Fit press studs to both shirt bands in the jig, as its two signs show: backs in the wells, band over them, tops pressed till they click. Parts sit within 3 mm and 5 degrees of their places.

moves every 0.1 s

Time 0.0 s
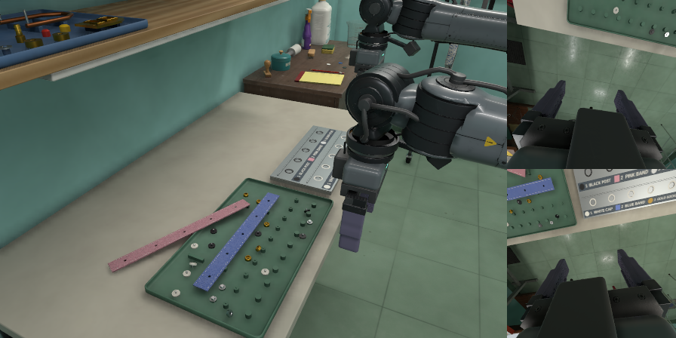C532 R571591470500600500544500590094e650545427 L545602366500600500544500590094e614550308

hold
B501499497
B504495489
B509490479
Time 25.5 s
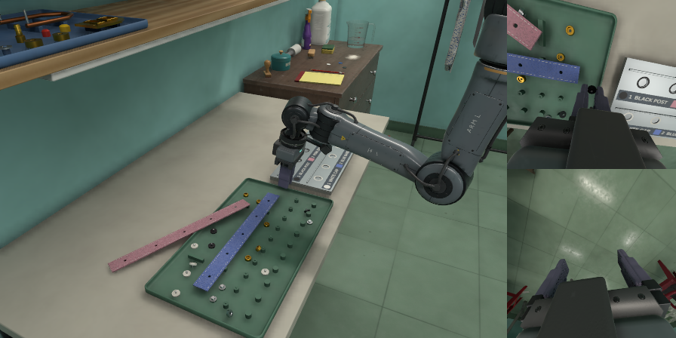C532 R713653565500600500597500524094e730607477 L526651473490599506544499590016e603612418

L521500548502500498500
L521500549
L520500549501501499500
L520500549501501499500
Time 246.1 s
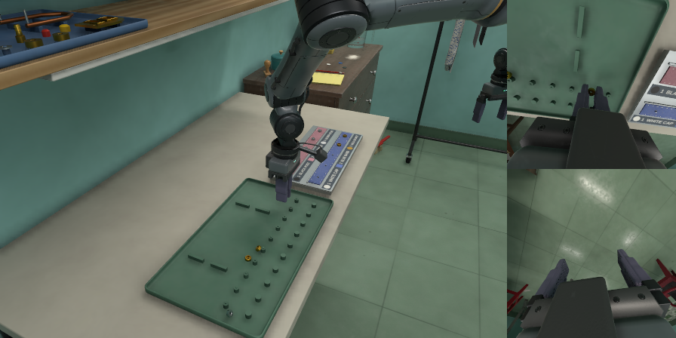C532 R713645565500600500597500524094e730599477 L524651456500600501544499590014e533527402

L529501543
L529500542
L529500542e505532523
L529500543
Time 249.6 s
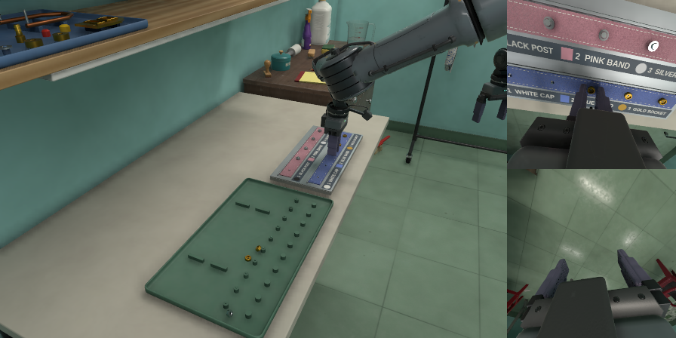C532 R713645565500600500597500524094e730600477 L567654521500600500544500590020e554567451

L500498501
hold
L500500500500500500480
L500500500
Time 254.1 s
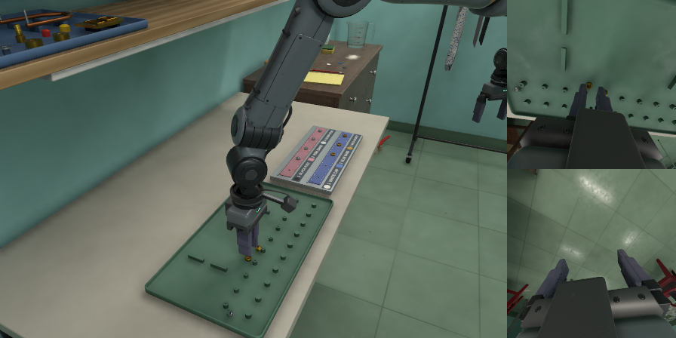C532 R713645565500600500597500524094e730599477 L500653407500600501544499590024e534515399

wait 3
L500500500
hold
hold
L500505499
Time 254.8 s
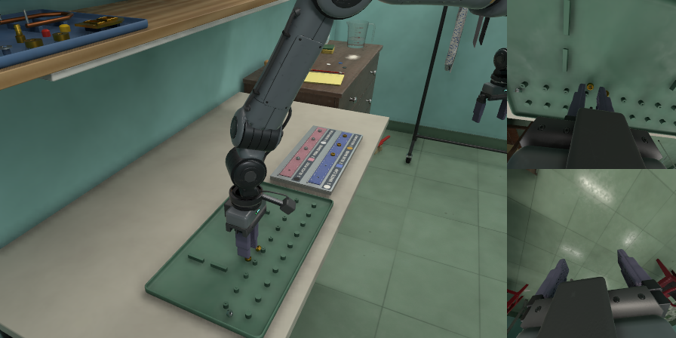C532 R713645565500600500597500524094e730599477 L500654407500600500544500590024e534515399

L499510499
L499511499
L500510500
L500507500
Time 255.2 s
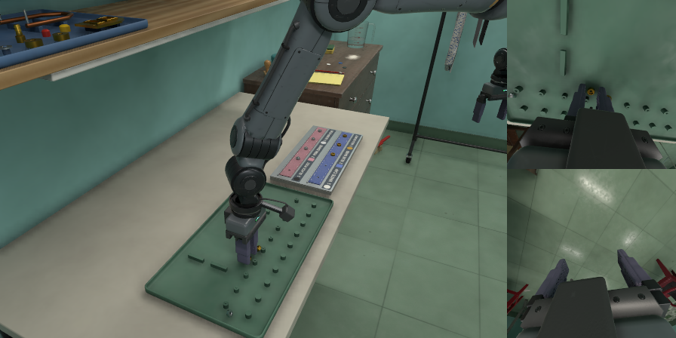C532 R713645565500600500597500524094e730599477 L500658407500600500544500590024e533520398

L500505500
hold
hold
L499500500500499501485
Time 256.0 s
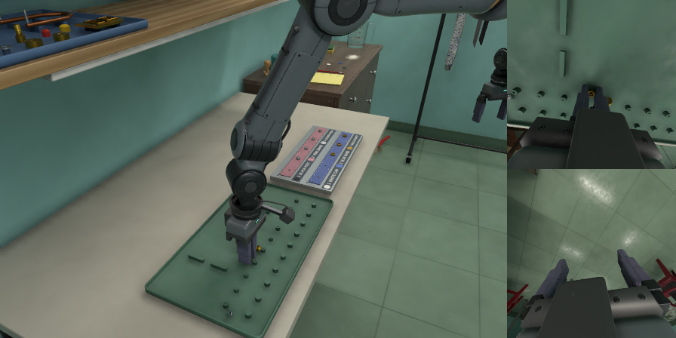C532 R713645565500600500597500524094e730599477 L500659407500600500543500590013e533521398

hold
hold
L500500500500500500495
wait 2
L500491500
L501482501
L505480508
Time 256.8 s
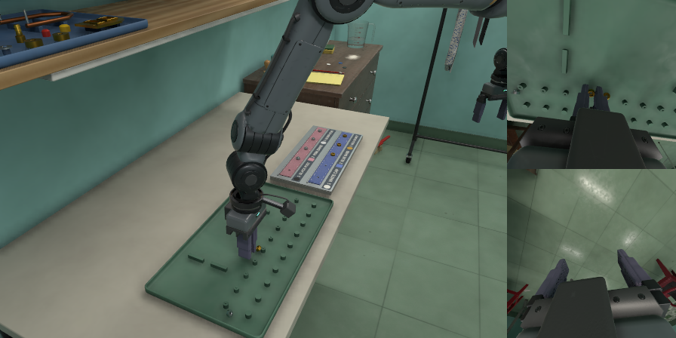C532 R713645565500600500597500524094e730599477 L500654407499600500543500590013e534517399

L512484518
L520491531
L525497540
L527500544
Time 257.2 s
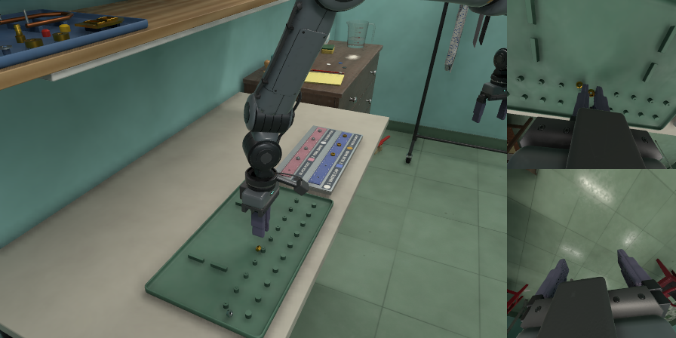C532 R713645565500600500597500524094e730599477 L509651422499600500543500590013e534512399

L527500544
L527500544
L528500544
L528500544
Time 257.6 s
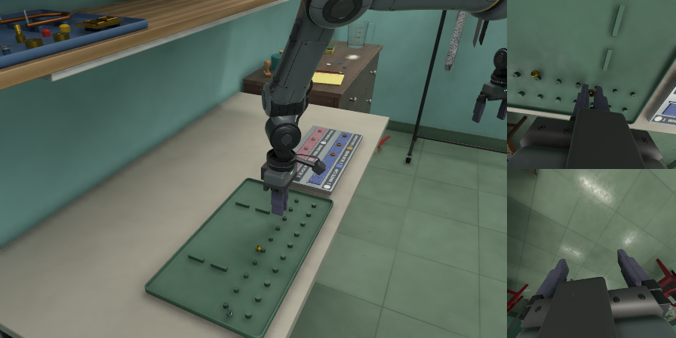C532 R713645565500600500597500524094e730599477 L521651442499600500543500590013e533518400

L527500544
L527501544
L527501543
L528500543
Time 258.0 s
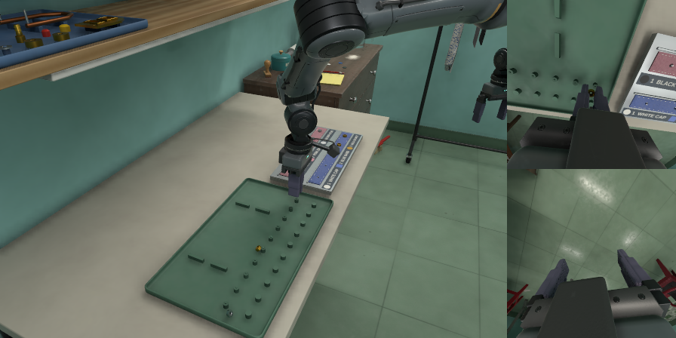C532 R713645565500600500597500524094e730599477 L532651461500600500543500590013e533531404

L528500544
L527500544e506534525
L527500544
L527500544
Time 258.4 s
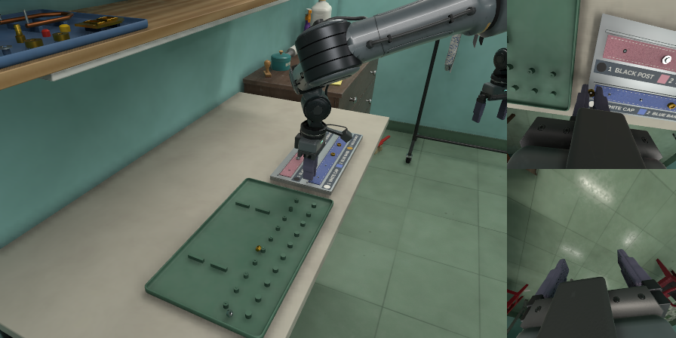C532 R713645565500600500597500524094e730599477 L544651481500600500543500590013e536547414

L528501543
L527501542
L524502539
L519504531
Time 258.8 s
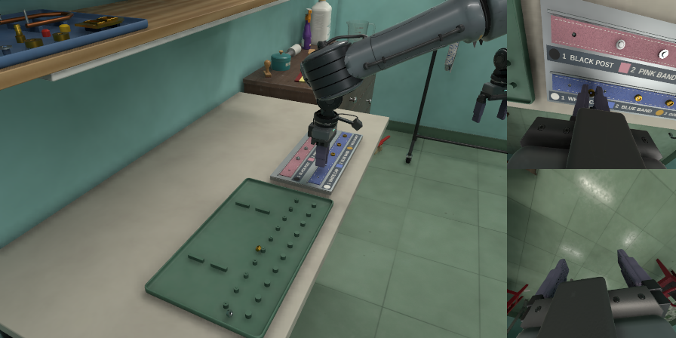C532 R713645565500600500597500524094e730599477 L555651500500600500543500590013e542559430

L513505521
L508503512
L504502506
hold
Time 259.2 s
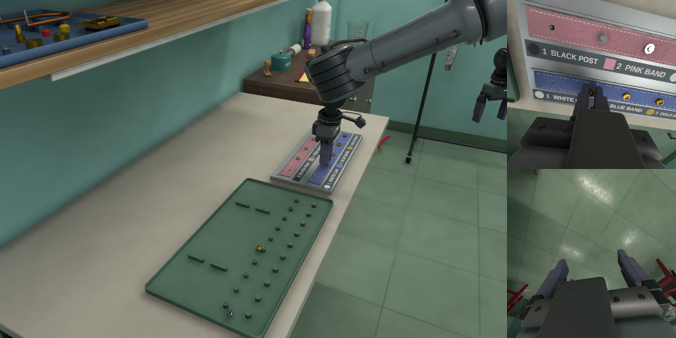C532 R713645565500600500597500524094e730599477 L558653505500600500543500590013e545562436

hold
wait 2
L501504499
L501507499
L501507499
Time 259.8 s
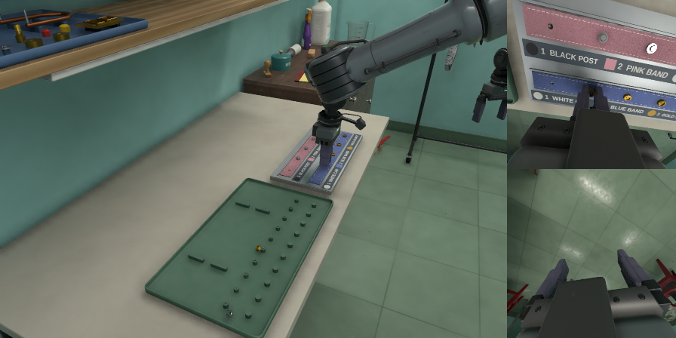C532 R713645565500600500597500524094e730599477 L558654504500600500543500590013e545563436

L500504499500500500510
L500502500500500500506
L500501500
hold
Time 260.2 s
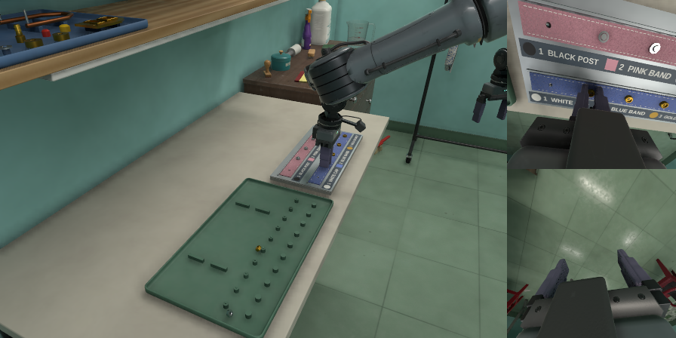C532 R713645565500600500597500524094e730599477 L558655504500600500543500590020e546563436

hold
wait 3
L500497500
L500494500
L501494500
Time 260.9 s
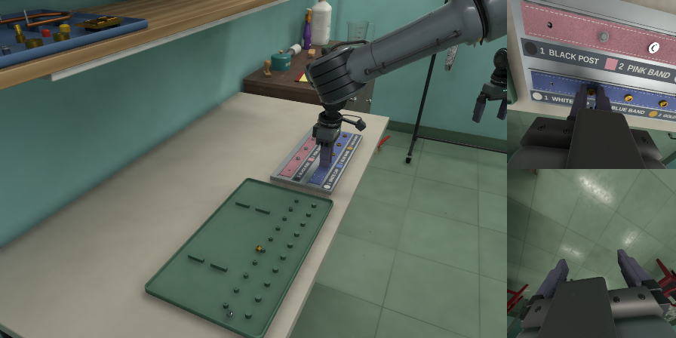C532 R713645565500600500597500524094e730599477 L558654504500600500543500590019e545563436

L501497500
L501499500
L501500500500500500481
L500500500
hold
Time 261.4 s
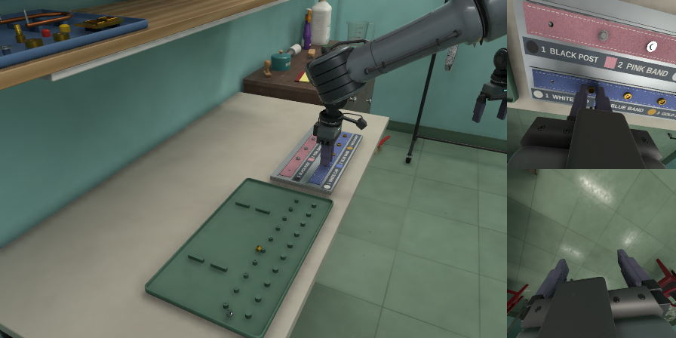C532 R713645565500600500597500524094e730599477 L559653504500600500543500590019e545563436

hold
hold
hold
hold
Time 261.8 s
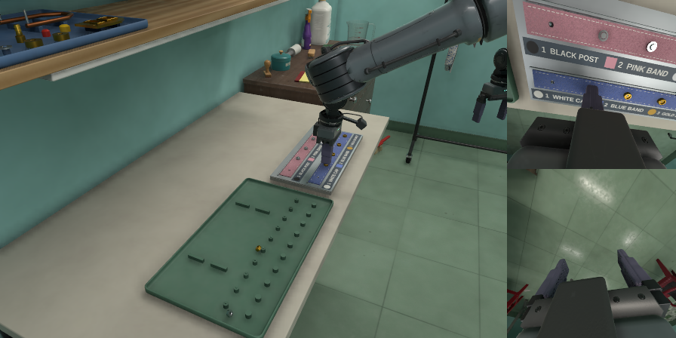C532 R713645565500600500597500524094e730599477 L559653504500600500543500590000e545563436

L500503500
L500506500
L501508499
L501509499
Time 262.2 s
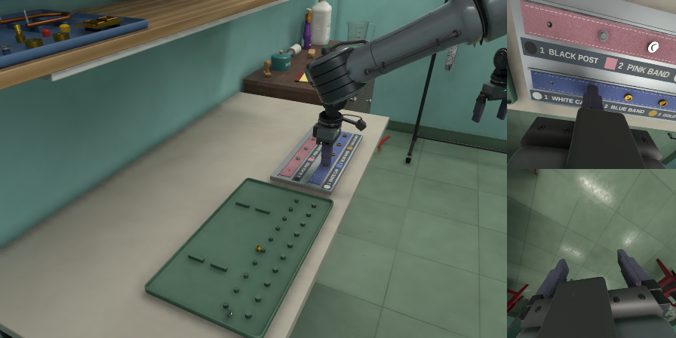C532 R712645565500600500597500524094e730599477 L558654504500600500543500590000e545563436

L501513498
L501515498
L502516498
hold
hold
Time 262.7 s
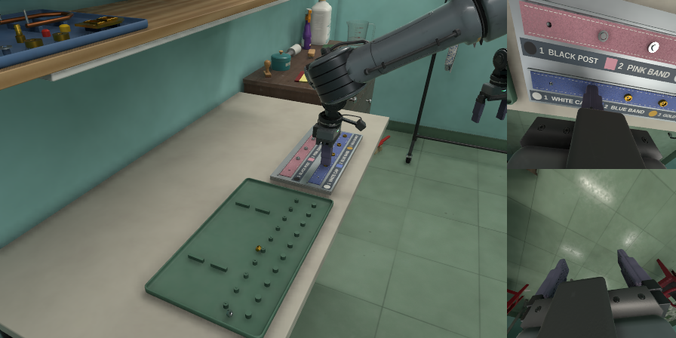C532 R712645565500600500597500524094e730599477 L558655504500600500543500590000e546563436

L502507498
L500498496
L495491487500499500500
L486487477500498500510
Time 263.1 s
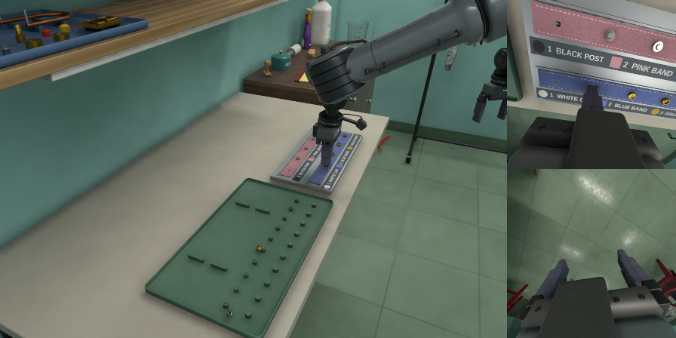C532 R713645565500600500597500524094e730600477 L557652500500600500543500591000e544562434

L477491467500498500507
L473497459500497500508
L473500456500496500500
L472500456500496500500
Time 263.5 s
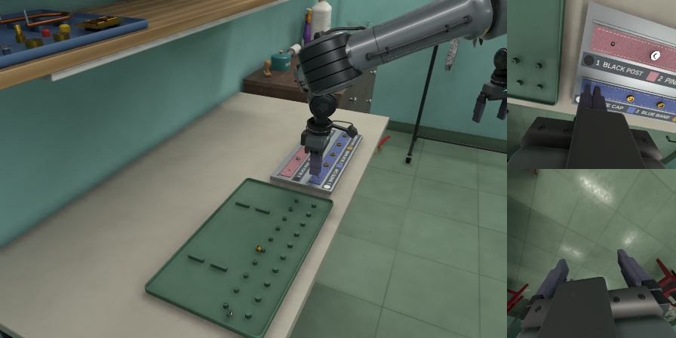C532 R713645565500600500597500524094e730599477 L546651482499600500538500593006e538552418

L471500456500497500504
L471500456500497500506
L472500456500497499500
L472500457500496499503
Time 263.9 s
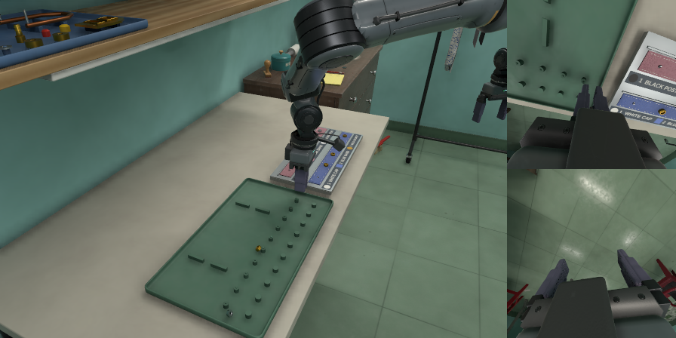C532 R713645565500600500597500524094e730599477 L533651462500600500533500594015e534537406

L472500456500496500500
L472500456500497500503
L472500456500497500500
L472500456501496500500
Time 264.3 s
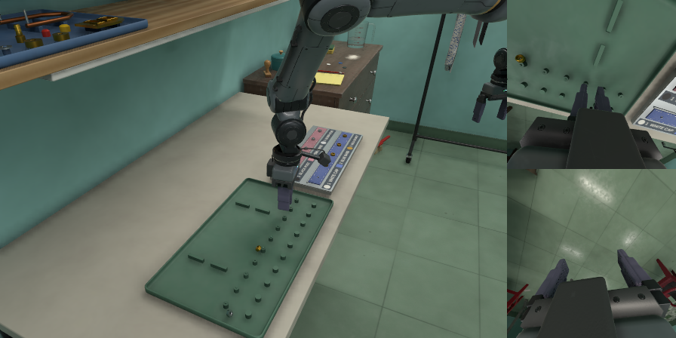C532 R713645565500600500597500524094e730599477 L521651442500600500528500596018e533521401

L472500456501496500500
L471500456500497500505
L472501458500497500500
L475503461500497500500
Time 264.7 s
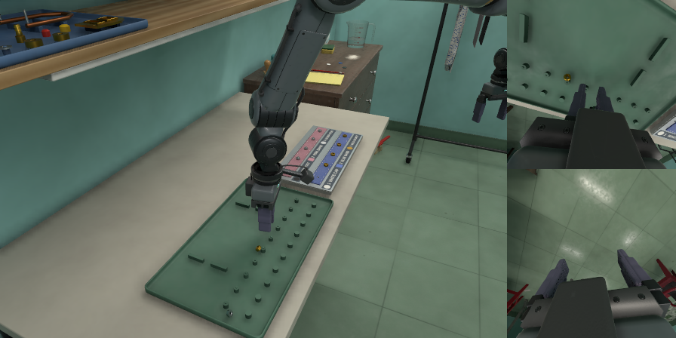C532 R713645565500600500597500524094e730599477 L509651423500600500523500597023e533513400

L481505469500498500500
L487506478500498501500
L492505487
L496504494
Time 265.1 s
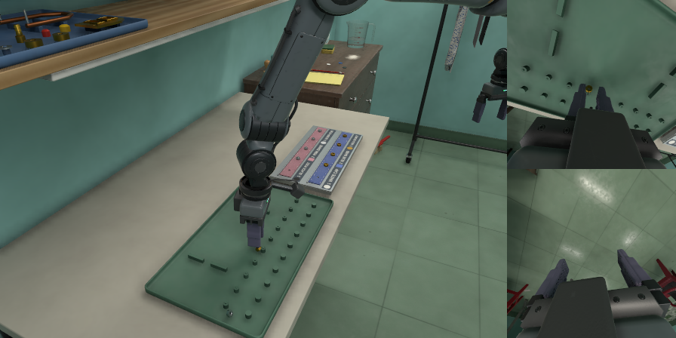C532 R713645565500600500597500524094e730599477 L504653414500600500521500598023e533514400

L499502498
hold
L500500500
hold
L500501500
L499505500
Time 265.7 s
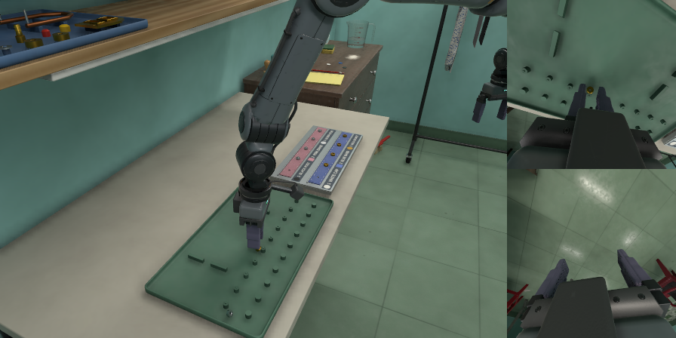C532 R713645565500600500597500524094e730599477 L504654414499600500521500598023e533515400

L499508499500501500500
L500509499
L500508500
L500507501
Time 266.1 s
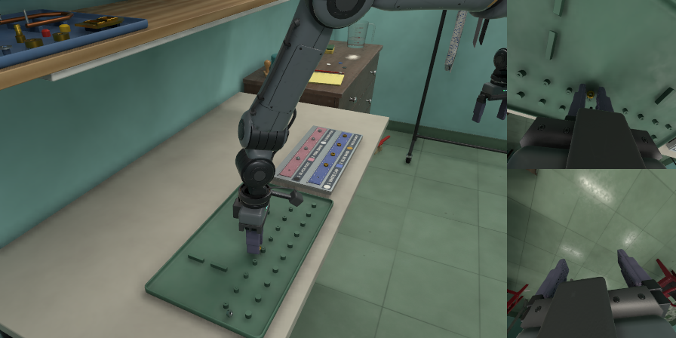C532 R713645565500600500597500524094e730599477 L504658414500600500522500598023e533518399

L500504500
L500502500
hold
hold
L500500500500500500486
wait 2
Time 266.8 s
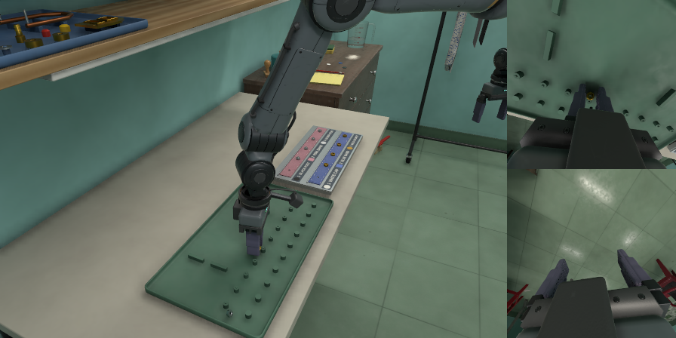C532 R713645565500600500597500524094e730599477 L504659414499600500522500598023e533520399

hold
hold
hold
hold
hold
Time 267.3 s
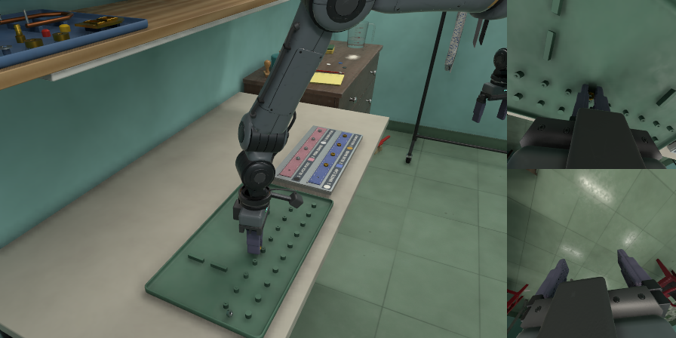C532 R713645565500600500597500524094e730599477 L504659414500600500522500598014e533520399

L499492502
L499485504
L497488511
L496495517
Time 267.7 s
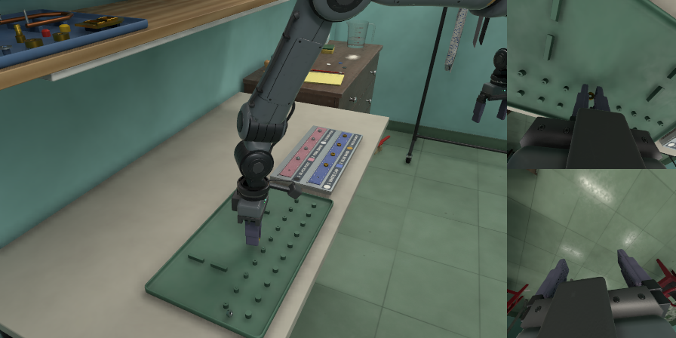C532 R712645565500600500597500524094e730599477 L503654417499600500522500598014e533516400

L497499514
L498500508
hold
hold
L500500500
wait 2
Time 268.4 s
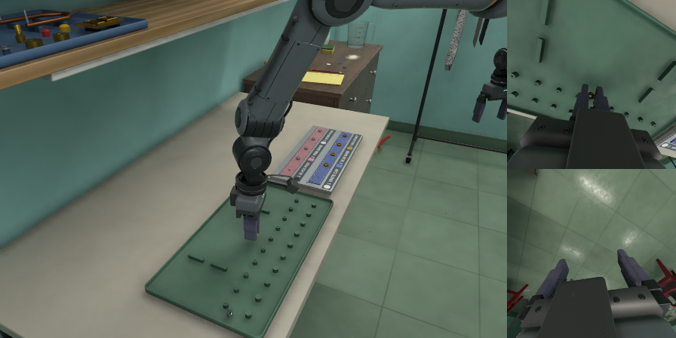C532 R713645565500600500597500524094e730599477 L502654420500600500522500598014e533517400

L500504499
L500508499
L500509499
L500508500
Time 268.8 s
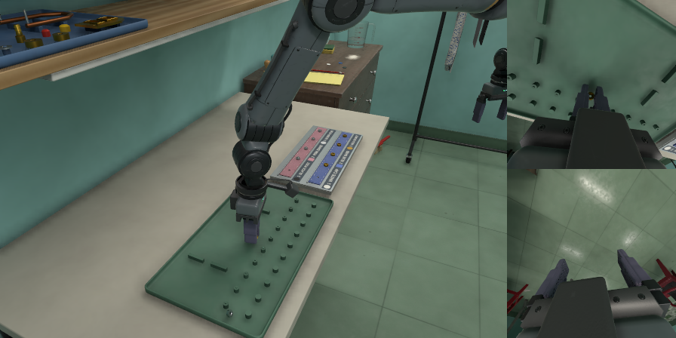C532 R713645565500600500597500524094e730599477 L502657420500600500522500598014e533520400

L500506500
L500503500500500500510
L500501500500500500507
hold
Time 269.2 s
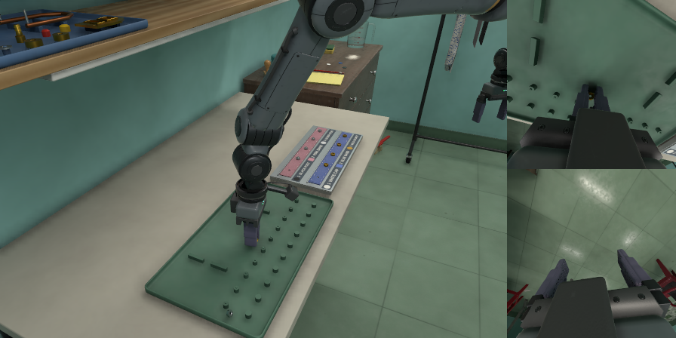C532 R713645565500600500597500524094e730599477 L502658420500600500522500598015e533522400

hold
hold
hold
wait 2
L502502500
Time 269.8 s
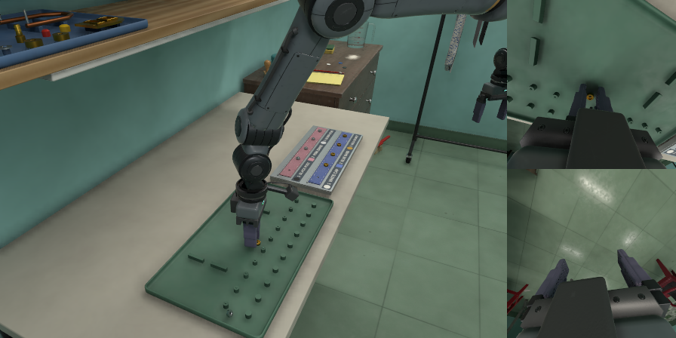C532 R713645565500600500597500524094e730599477 L502658420500600500522500598021e533522400

L505503499
L506502498
L504501499
hold
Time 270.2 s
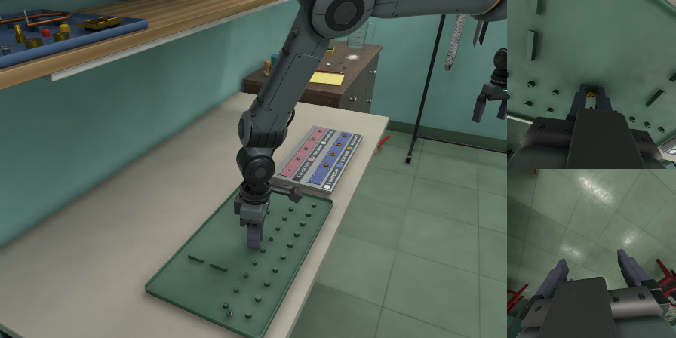C532 R713645565500600500597500524094e730599477 L504659420500600500522500598021e533522400

hold
L500500500500500499488
hold
hold
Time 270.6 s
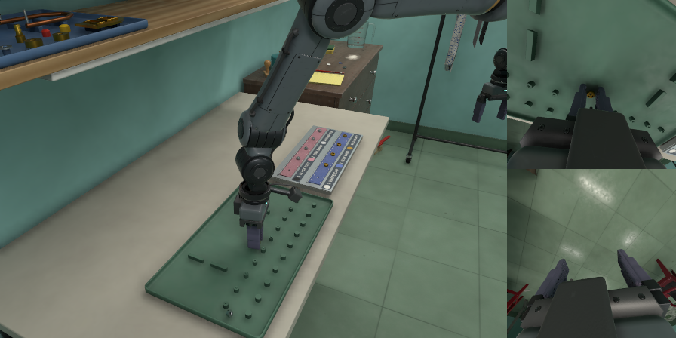C532 R713645565500600500597500524094e730599477 L504659420500600500522500598021e533522400

hold
hold
hold
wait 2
L500491500500500500490
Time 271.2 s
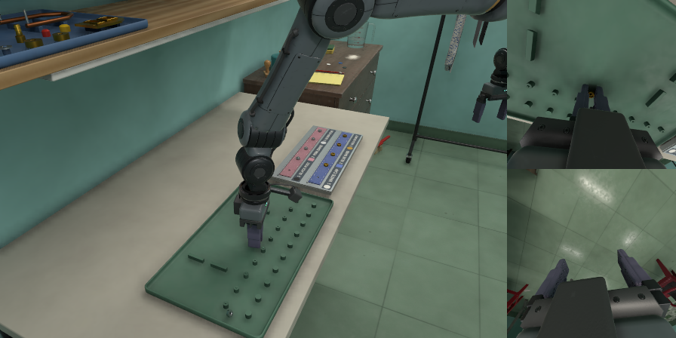C532 R713645565500600500597500524094e730599477 L504659420500600500522500598014e533522400

L501482501
L505480508500501501500
L513483519500502500500
L522491531500503500500
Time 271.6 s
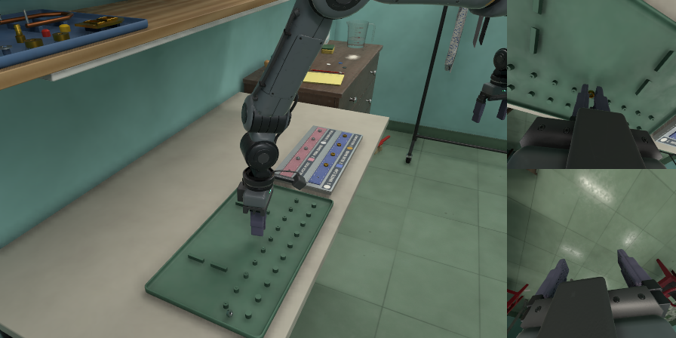C532 R712645565500600500597500524094e730599477 L507651424500600500523500597014e533514400

L527498539500504500500
L530500543499504500500
L530500544499504500500
L530500544500505499500
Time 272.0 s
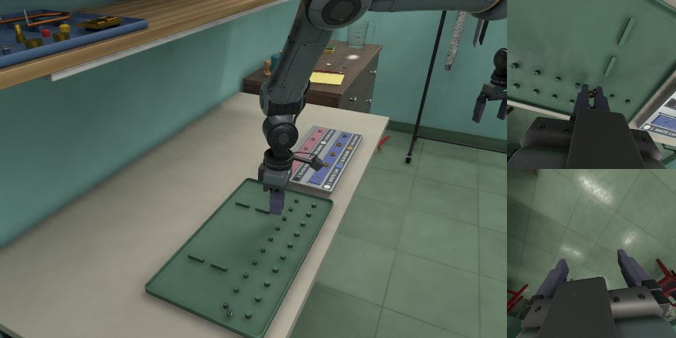C532 R713645565500600500597500524094e730599477 L519651442500600500529500596014e533520401

L530500543500505499500
L530500544500504500500
L531501544500504500500
L530501544500504500500e504535518
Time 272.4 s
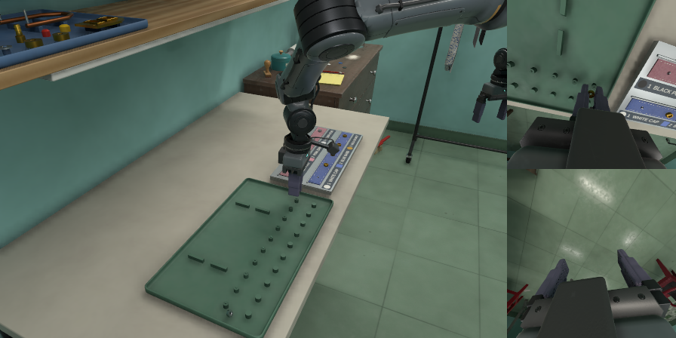C532 R713645565500600500597500524094e730599477 L532651462500600500536500593014e534535405

L529500543500504500500
L529500543500505500500
L528502539500504500500
L522504531500503500500
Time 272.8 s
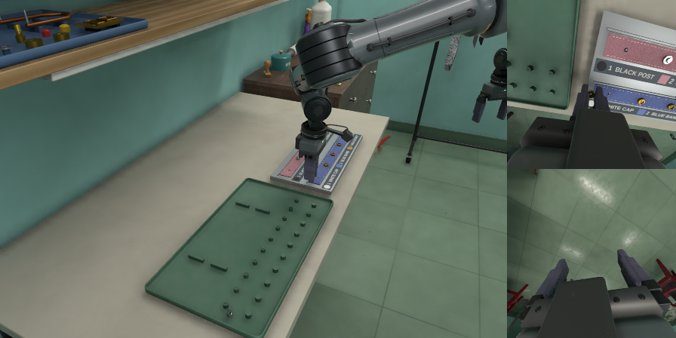C532 R713645565500600500597500524094e730599477 L545651481500600500542500591014e537549416

L515505521
L508504512
L504502506
hold
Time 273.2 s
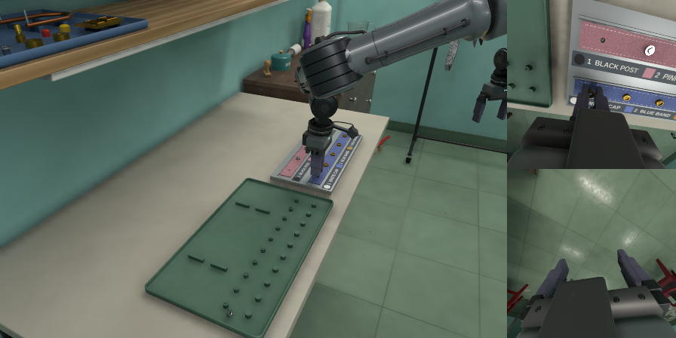C532 R713645565500600500597500524094e730599477 L549653488500600500543500590014e539555421

hold
L500500500
hold
L500501500
L501504500
L501507499
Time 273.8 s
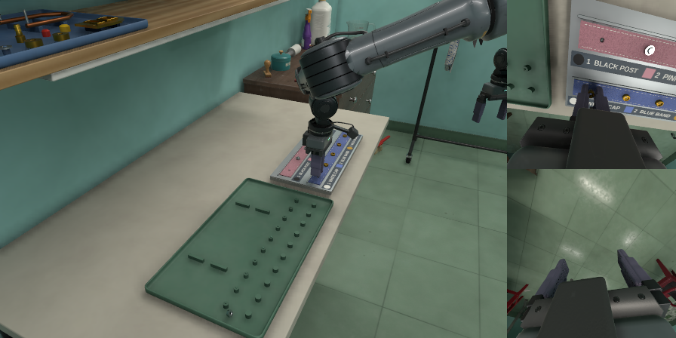C532 R713645565500600500597500524094e730599477 L549653488500600500543500590014e539555421

L501506499
L500504500500500500510
L500503500500501500506
L500501500
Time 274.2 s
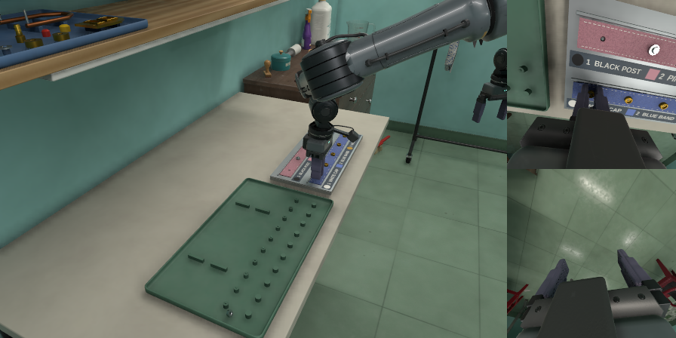C532 R713645565500600500597500524094e730599477 L550656488500600500544500590020e540556422

hold
hold
hold
hold
hold
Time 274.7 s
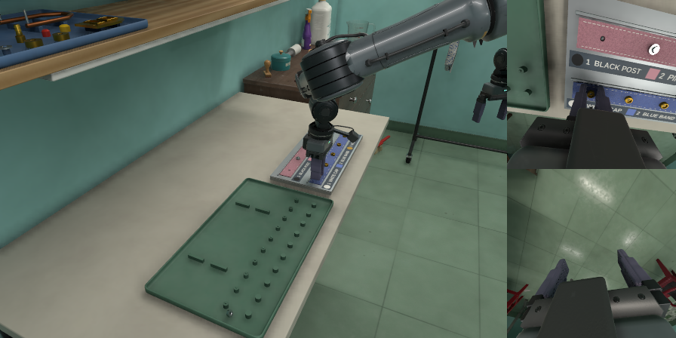C532 R713645565500600500597500524094e730599477 L550656488500600500544500590020e540556422

L500496500
L501493500
L502495500
L503498499
